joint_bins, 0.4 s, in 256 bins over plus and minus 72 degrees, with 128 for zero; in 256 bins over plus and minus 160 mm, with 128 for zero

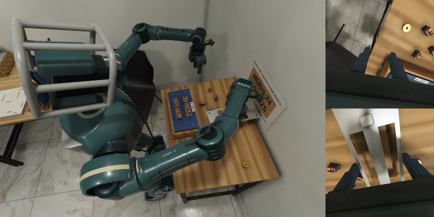R joints 94 -3 -112 47 -71 77 49, 574 8 82, 0 1 -100, -5 -100 -1, 93. L joints 86 55 -83 93 88 -94 42, 493 308 132, 0 0 -100, 8 -100 0, 42. Torso joints 378. Base. Camera 246 -364 856, 0 55 -84, 97 -22 -14

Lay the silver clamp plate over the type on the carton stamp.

134 133 131 149 126 128 120 185 128 128 128 128 128 128 128 97 128 128 128 128
